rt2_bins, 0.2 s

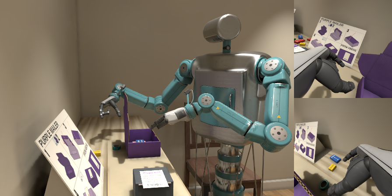R 479 -431 161, 17 74 -65, 97 -23 -2, 56, tips 15 -2 124, 15 95 125, 6 44 74. L 474 -45 183, 17 -80 -57, -98 -21 0, 33, tips 15 -14 124, 15 -80 126, 7 -44 74. Base. Camera 1161 743 456, -62 -77 -15, -78 62 0

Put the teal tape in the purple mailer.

0 137 142 105 133 126 154 107 128 128 128 128 128 128 128 128 128 128 128 128 128 128 128 167 128 128 128 128 128 128 128 128 128 128 128 128
